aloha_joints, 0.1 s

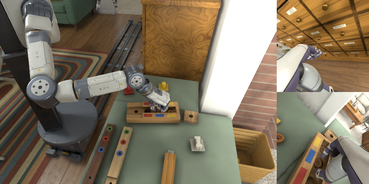R joints -21 63 26 94 54 -58 19, 449 -623 40, 0 -1 -100, 92 -40 0, 18, tips 15 23 124, 15 68 126, 7 45 63, -10 43 56, -22 42 51. L joints 100 39 -82 132 68 -97 90, 442 91 255, 0 0 -100, -100 0 0, 96, tips 15 12 123, 21 -106 124, 4 -106 125, -13 -107 122, -28 -104 102. Torso joints 627. Camera 146 -1126 693, 27 68 -68, 92 -39 -2
[1.740, 0.685, -1.435, 2.307, 1.184, -1.686, 1.575, 1.00, 0.015, 0.012, 0.123, 0.021, -0.106, 0.124, 0.004, -0.106, 0.125, -0.013, -0.107, 0.122, -0.028, -0.104, 0.102, -0.373, 1.097, 0.451, 1.640, 0.934, -1.013, 0.326, 0.19, 0.015, 0.023, 0.124, 0.015, 0.068, 0.126, 0.007, 0.045, 0.063, -0.010, 0.043, 0.056, -0.022, 0.042, 0.051, 0.627]

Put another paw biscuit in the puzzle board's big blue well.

[1.740, 0.685, -1.435, 2.308, 1.184, -1.686, 1.575, 1.00, 0.015, 0.012, 0.123, 0.021, -0.106, 0.124, 0.004, -0.106, 0.125, -0.013, -0.107, 0.122, -0.028, -0.104, 0.102, -0.373, 1.098, 0.453, 1.641, 0.935, -1.014, 0.326, 0.18, 0.015, 0.024, 0.124, 0.015, 0.069, 0.126, 0.007, 0.044, 0.069, -0.010, 0.040, 0.060, -0.021, 0.040, 0.057, 0.627]
